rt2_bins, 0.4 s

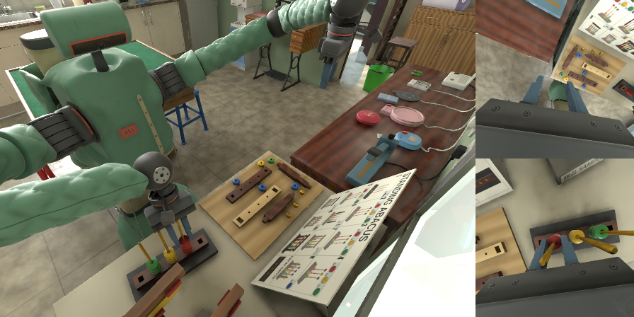R 594 -210 102, 35 -12 -93, -32 -95 0, 26. L 716 330 364, 0 0 -100, 0 -100 0, 44. Camera 876 -355 675, -41 58 -70, 81 58 0

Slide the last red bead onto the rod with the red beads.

0 128 129 128 128 128 128 170 128 128 128 128 128 128 153
